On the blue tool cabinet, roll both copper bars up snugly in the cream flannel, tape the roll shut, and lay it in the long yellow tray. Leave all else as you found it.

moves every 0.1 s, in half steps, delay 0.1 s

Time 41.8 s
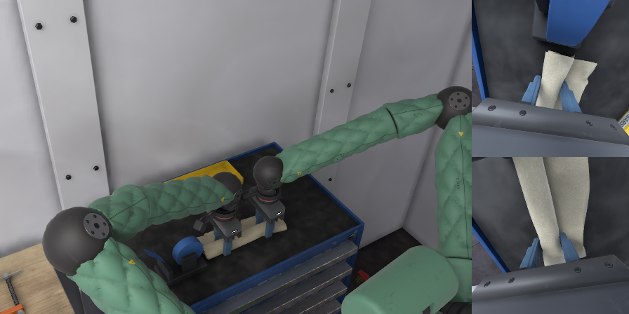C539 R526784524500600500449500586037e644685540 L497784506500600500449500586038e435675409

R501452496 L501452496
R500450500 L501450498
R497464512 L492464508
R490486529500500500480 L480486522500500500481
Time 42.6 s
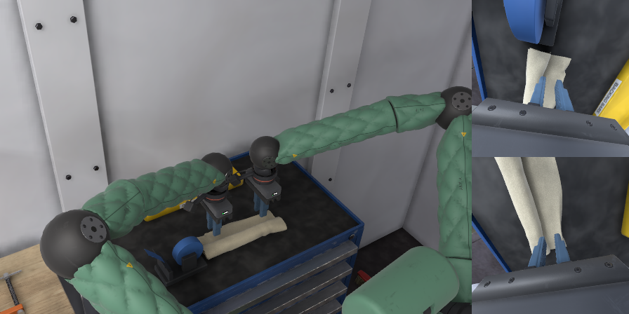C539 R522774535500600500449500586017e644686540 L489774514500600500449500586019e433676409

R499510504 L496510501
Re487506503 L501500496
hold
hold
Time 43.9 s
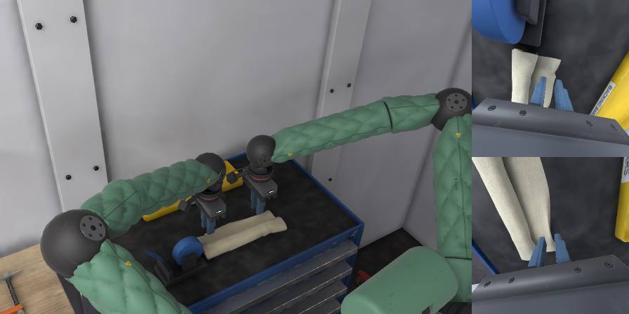C539 R521777538500600500449500586017e643687541 L486777517500600500449500586019e433678411

R504530491500498500500 L497528503
R504538491 L497538503500498500500e500516531
R503534495 L499532502
R504518493 L503520497
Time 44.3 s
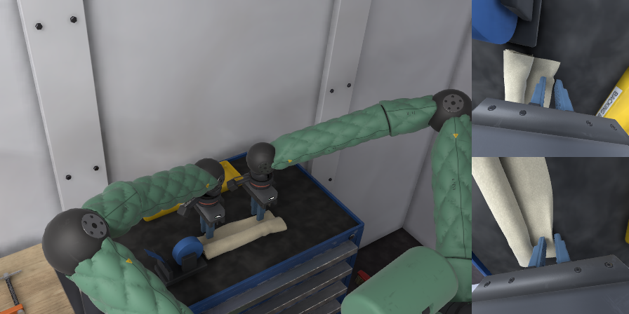C539 R522784537500600500448500585017e642689542 L485784518500600500448500585019e433680413

R507506487 L507506487
R507506487 L508506486
R506506493500500500491 L504506491500500500482
R503506497500500500491
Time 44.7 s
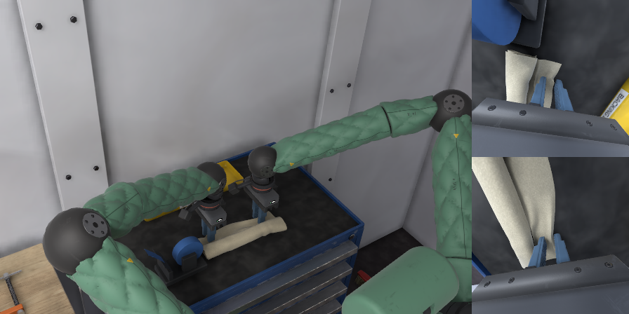C539 R523784536500600500448500585017e642689543 L487785517500600500448500585018e433680413

R502506499500500500491 L501506498
R502506499500500500492
hold
hold
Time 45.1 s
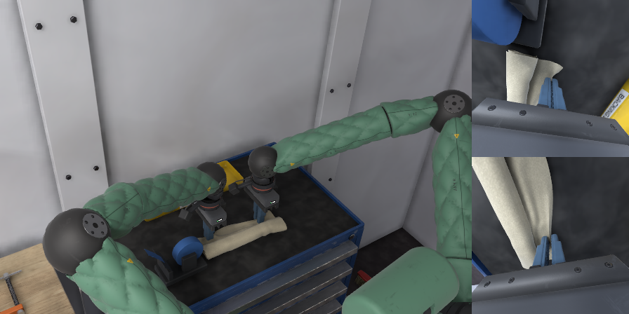C539 R523784535500600500448500586007e643690543 L487785517500600500448500585002e433680413

R500506500500500500495
hold
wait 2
R503500497 L501498496
R506486493 L504486491
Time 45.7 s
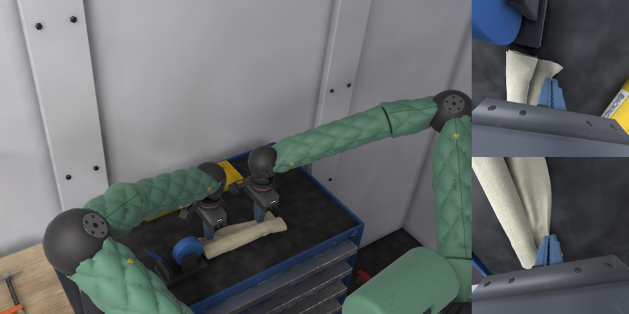C539 R523784535500600499448501586002e642690543 L487785517500600500448500585002e433680413

R506478491 L505478489
hold
hold
hold
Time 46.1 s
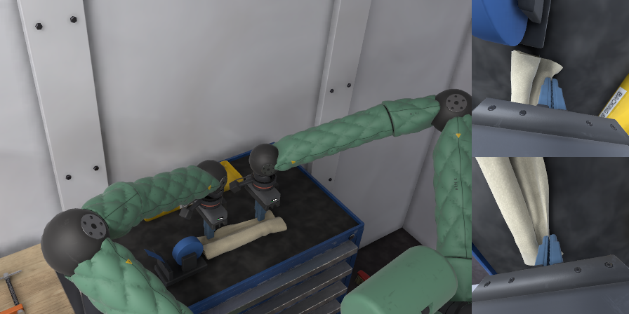C539 R523782535500600499448500586002e644688542 L487782516500600500448500585002e433679411

R501498498
R503492495 L503492495
R507480489 L507480487499502502500
R511472482 L514472477
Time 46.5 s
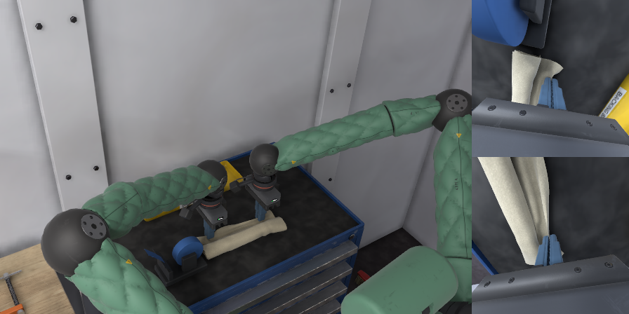C539 R523782534500600499448501586002e644688542 L487782515500600500448500585002e433678411

R512472478502500499500 L519472466
R512478476 L523478459
R513486474 L524486457
R515494473e504498499 L523494459
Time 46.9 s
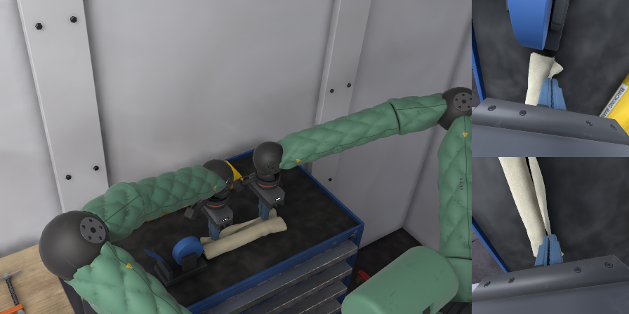C539 R526777530500600500448500586002e646685540 L491777509499600500448500586002e434675406

R518498472e504498499 L521498466
R517500475e502500501 L517502474
R513502481e499504502 L512504478
R507504489e495506505 L505504487
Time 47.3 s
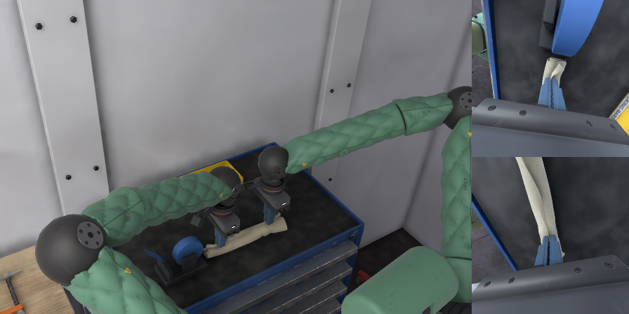C539 R529776525500600500448500586002e649684538 L495776502499600500449500586002e434673403

R501504498 L501502498
R497502503 L497500503
L497502503
R500500500500500500511 L500500500502500501511
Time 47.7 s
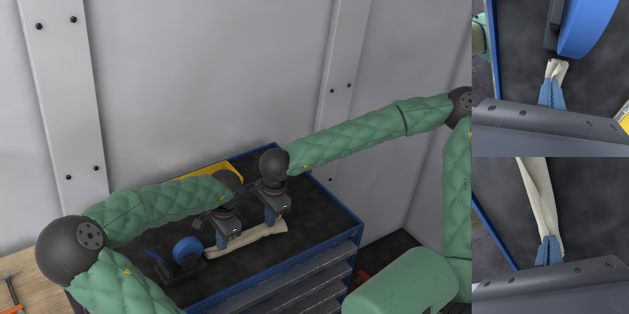C539 R529777525501600500448500586002e649684538 L496777501500600500449500586002e434674402

hold
L501496498500500500500
L501498498
R504496493 L504498493
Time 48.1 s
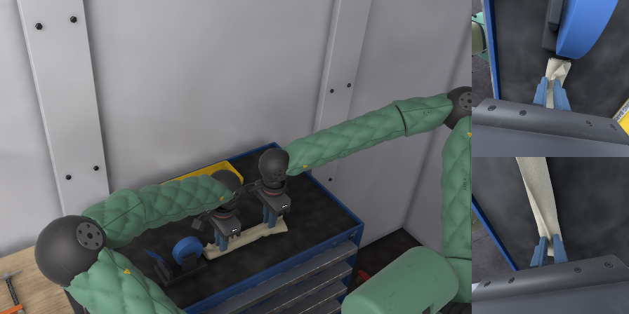C539 R529778525501600500448500586013e649684539 L495778502500600500449500586013e434674402

R508496484 L508496484
R515494475 L514494477
R518494470 L518496470
R515496475 L515496475
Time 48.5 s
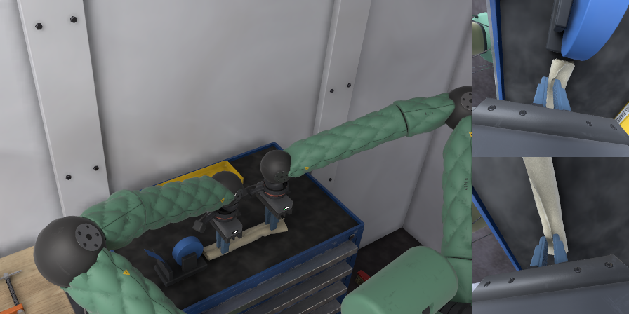C539 R531778522501600500448500586013e650684538 L497778499500600500449500586013e434673401

L507496487
hold
hold
L501500498
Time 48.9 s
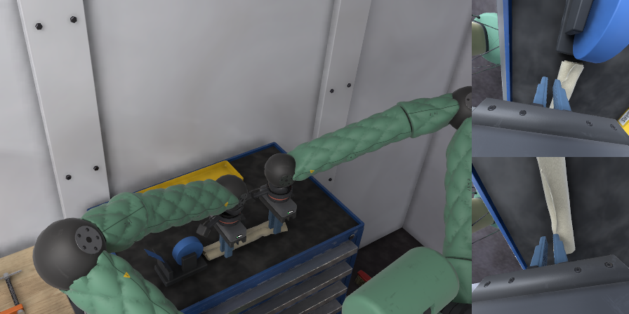C539 R533777519501600500448500586013e651683537 L499777496500600500449500586013e434673400

L501498496
hold
R503494495 L502496494
L502496494
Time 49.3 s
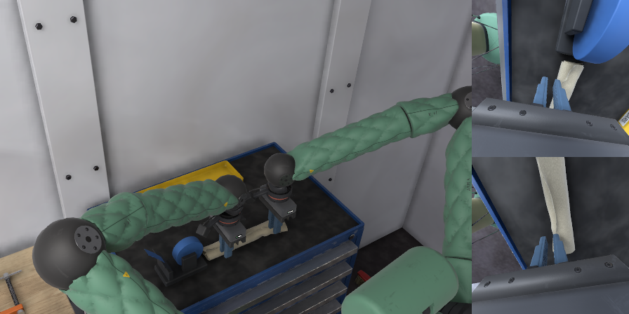C539 R533777519501600500448500586013e651683537 L499777496500600500449500586013e434673400

hold
hold
hold
R506484491499500502500 L504484491
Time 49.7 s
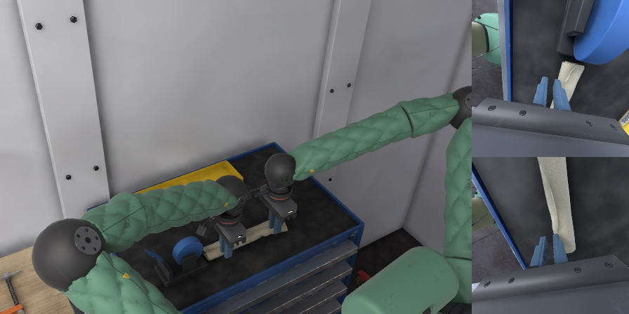C539 R533777519501600500448500586013e651683537 L499777496500600500449500586013e434673399

R512464487 L508468484
R523440492 L507458481
R531428506 L502458486
R548440529e558506490 L496460491e499496487
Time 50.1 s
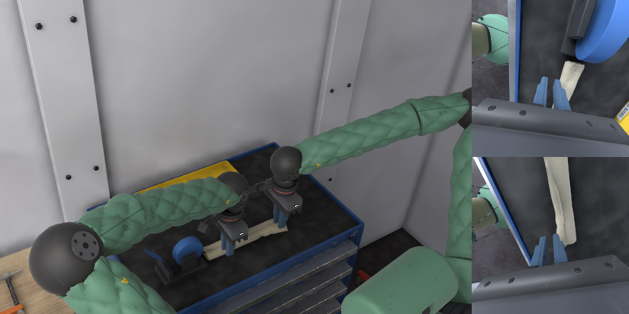C539 R536768518500600500448500586013e656682535 L500771493500600500449500586013e434671395

R564462548500500500540e572520494 L493460496e499498487
R572478556500500500540e575532499 L488460497e495500486
R574482557500500500540e574538501 L485462494e493502486
R573482554501500498519e571536498 L483464494e493504486
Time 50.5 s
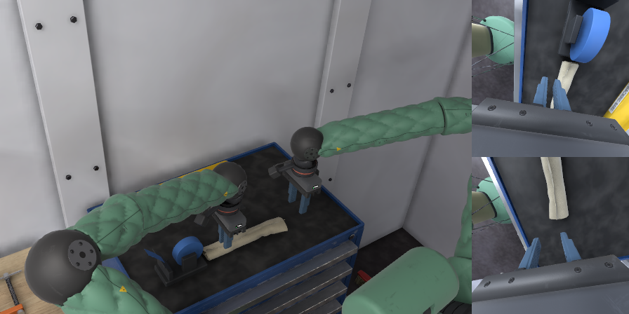C539 R550761528499600500448500585051e672685533 L498763492500600500449500586013e434670390

R571482554e565536496 L479464492e491506485
R557486542e550530497 L477464494e491506485
R540490529e531522500 L475466493501506498500e487510486
R519492513e512512503 L475468493503536495500e467532485
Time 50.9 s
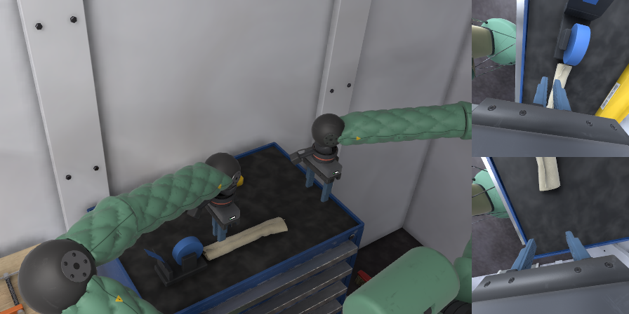C539 R563758539499600500448500585059e688692531 L493756491500600500449500586013e432670385

Re497504503 L475466493506570493500e448554486
L473466493510588492500e442566485
L475468491512590493515e446566486
L474468489514590493500e450566485
